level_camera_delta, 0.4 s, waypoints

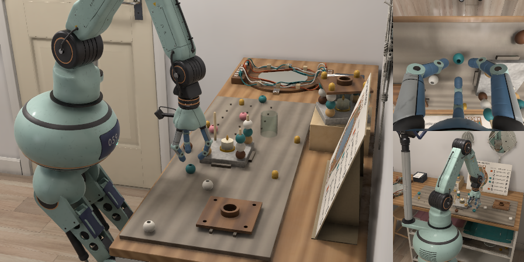R -42 784 1550, -1 100 1, 73 0 69, 44, tips 0 -30 146, 26 15 146, -26 14 146. Base. Camera 1640, -1 42 91, 100 3 0

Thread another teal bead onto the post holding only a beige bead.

R500503500500500500499t500500500i500500500m500500500 B499500500
